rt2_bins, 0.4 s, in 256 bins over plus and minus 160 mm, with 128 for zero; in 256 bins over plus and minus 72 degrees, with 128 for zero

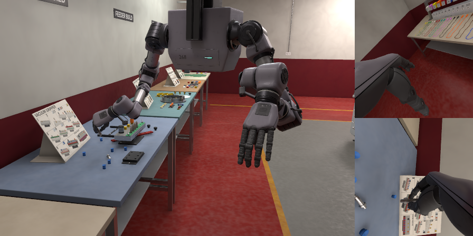R 134 -540 167, -37 -60 -71, 87 -48 -5, 0, tips 15 36 124, 21 57 125, 5 45 63, -12 43 56, -28 40 51. L 498 375 336, 0 0 -100, -100 0 0, 96, tips 15 12 123, 26 -105 124, 5 -106 125, -16 -106 122, -40 -102 103. Base. Camera 1237 571 615, -84 -48 -24, -50 87 1

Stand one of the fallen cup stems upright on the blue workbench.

0 85 104 105 105 117 121 254 128 125 129 128 130 129 128 128 128 128 128 128 128 128 128 128 128 128 128 128 128 0 128 128 128 128 128 128 128 128 128 128 128 128 128 128 128 128 128 128
